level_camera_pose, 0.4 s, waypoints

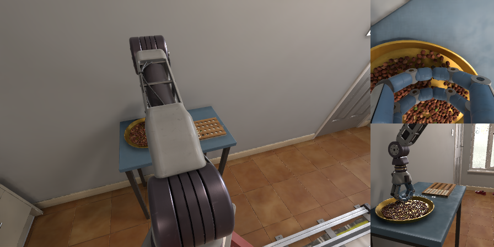R -189 685 759, 0 100 -5, 99 0 -17, 0, tips 18 -6 130, 18 7 129, -18 6 131, -18 -6 131. Head -69 42. Camera 707, 0 66 75, 100 0 0
R453671440500600495599500483000t500500500i500500500m500500500r500500500 E500500

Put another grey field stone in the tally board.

R453670440500600495599499483000t500501500i500499500m500496498r500503498
